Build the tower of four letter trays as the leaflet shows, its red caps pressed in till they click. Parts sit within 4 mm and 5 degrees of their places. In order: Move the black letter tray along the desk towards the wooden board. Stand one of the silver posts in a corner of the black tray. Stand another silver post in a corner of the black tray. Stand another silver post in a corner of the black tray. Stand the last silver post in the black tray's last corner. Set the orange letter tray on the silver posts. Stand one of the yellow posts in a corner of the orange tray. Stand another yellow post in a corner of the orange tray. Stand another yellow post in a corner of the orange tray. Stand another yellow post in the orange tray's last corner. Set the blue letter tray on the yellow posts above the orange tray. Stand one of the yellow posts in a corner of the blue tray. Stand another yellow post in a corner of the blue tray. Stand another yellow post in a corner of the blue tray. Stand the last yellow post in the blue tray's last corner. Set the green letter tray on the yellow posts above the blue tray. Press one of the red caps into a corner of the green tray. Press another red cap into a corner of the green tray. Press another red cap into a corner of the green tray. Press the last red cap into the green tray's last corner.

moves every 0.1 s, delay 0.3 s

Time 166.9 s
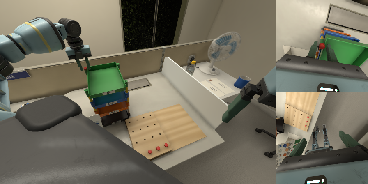C544 R562555274500600500585500447110e619535234 L422589386499600500594501535030e387539318 E532544

L532488472500500500500
L538496467
L540502466
L540505466
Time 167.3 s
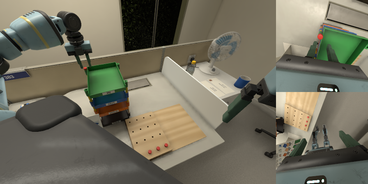C544 R562554273500600500585500447110e619535234 L428582380500600500594500535033e387537317 E532544

L540505465e504494504
L540505464e507491505
L540504464e510491507
L539506464500500500500e513490510
